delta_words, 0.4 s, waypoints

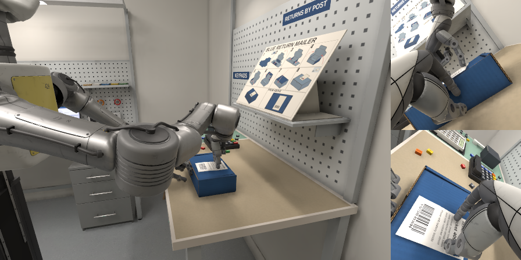R 76 341 722, 1 100 1, -4 -1 100, 22, tips 14 24 134, 16 78 135, 7 47 78, -11 44 70. L -41 385 697, 65 74 15, -72 67 -16, 7, tips 16 -33 134, 17 -66 134, 7 -48 80, -11 -43 71. Base. Camera 425, -1 28 96, 100 2 0

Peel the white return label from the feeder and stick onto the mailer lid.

R left 37 down 6 near 9 tipaway 0 open 1t499500501i501499501m500500500 L right 1 down 1 tipaway 0 open 3t500500500i499494501m500500500r500500500 B500500500
